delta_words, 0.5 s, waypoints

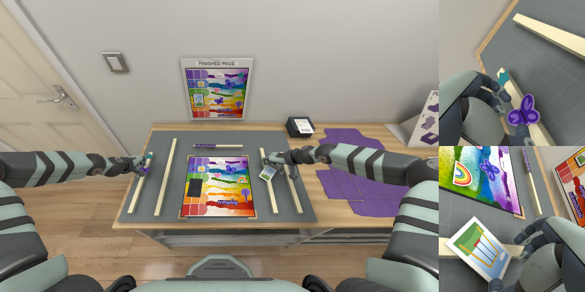R 246 636 398, 0 100 -1, -75 0 66, 35, tips 13 7 94, 13 72 94, 5 36 62, -8 33 56. L -360 641 393, 1 100 0, 1 0 -100, 22, tips 13 -16 90, 14 -63 91, 5 -37 62, -8 -34 55. Base. Head 0 50. Camera 683, 0 77 64, 100 0 0

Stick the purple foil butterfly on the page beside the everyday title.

R right 1 tipaway 0 open 1t500500500i500500500m500500500r500500500 L down 20 away 2 open 1t500500500i500500500m500501499r500500500 B500500500
